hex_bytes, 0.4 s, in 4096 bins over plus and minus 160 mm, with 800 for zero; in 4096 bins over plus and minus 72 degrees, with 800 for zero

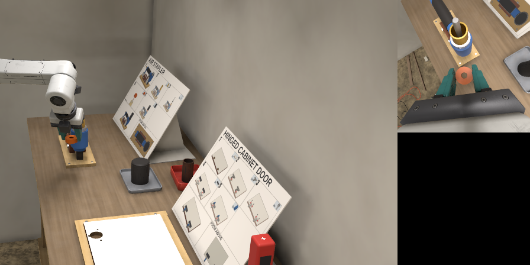R -352 771 1709, 2 85 53, 100 0 -4, 39. Base. Camera 909, 3 39 92, 100 -7 0

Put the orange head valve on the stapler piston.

BB981D5E874D7FE920B1B800800800
